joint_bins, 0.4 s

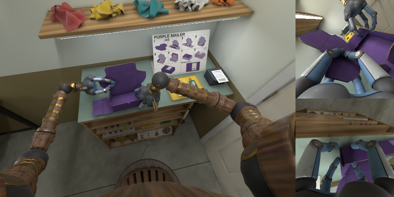R joints 53 50 -100 123 45 -85 15, 554 -42 906, 21 27 -94, 56 75 34, 67, tips 0 -41 179, 42 0 179, -4 46 179, -34 1 176. L joints 64 35 -74 81 118 -79 -1, 664 148 982, 6 -99 -9, -100 -5 -6, 0, tips 0 6 177, 12 4 180, 9 -12 178, -3 -9 172. Torso joints 412. Base. Head -7 57. Camera 103 -9 1643, 54 -7 -84, -13 -99 0

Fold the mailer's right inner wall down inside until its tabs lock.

131 130 127 127 132 132 119 69 128 128 128 128 128 128 133 126 128 124 128 131 128 128 128 128 128 128 128 1 128 128 128 128 128 128 128 128 128 128 128 128 128 128 128 128 128 128
